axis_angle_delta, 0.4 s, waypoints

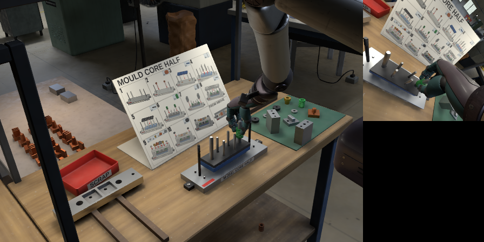R 555 59 102, 2 -2 -100, 98 20 2, 14, tips 15 32 124, 21 60 125, 4 63 125, -12 56 122, -28 58 109. Base. Camera -212 664 702, 76 -41 -50, -50 -87 -6

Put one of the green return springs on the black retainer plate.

position: 0.0 0.0 -2.3; rotation: 0.81 -0.57 -0.13 0.2; gripper: 0.0; thumb: 0.1 1.4 -0.4; index: -0.1 -0.8 -0.2; middle: 0.1 -0.6 -0.2; ring: 0.0 0.0 0.0; little: 0.0 0.0 0.0
base: 0.0 0.0 0.0
